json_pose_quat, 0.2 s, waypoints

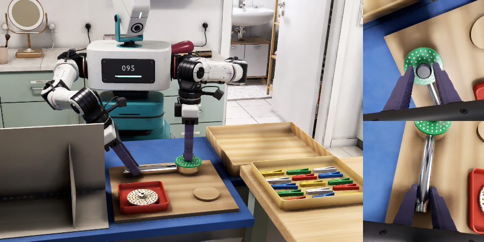R 595 50 34, -9 52 -85, 99 17 0, 25. L 566 214 72, 0 0 -100, 100 -3 0, 38. Base. Camera 1777 137 634, -93 4 -35, 4 100 2
{"right": {"position": [0.595, 0.050, 0.034], "rotation": [0.210, -0.619, -0.735, -0.179], "gripper": 0.025}, "left": {"position": [0.566, 0.214, 0.072], "rotation": [0.001, 0.719, 0.695, 0.000], "gripper": 0.038}, "base": [0.000, 0.000, 0.000]}

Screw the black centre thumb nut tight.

{"right": {"position": [0.596, 0.050, 0.033], "rotation": [0.210, -0.619, -0.736, -0.177], "gripper": 0.000}, "left": {"position": [0.567, 0.214, 0.072], "rotation": [0.001, 0.623, 0.783, 0.000], "gripper": 0.000}}
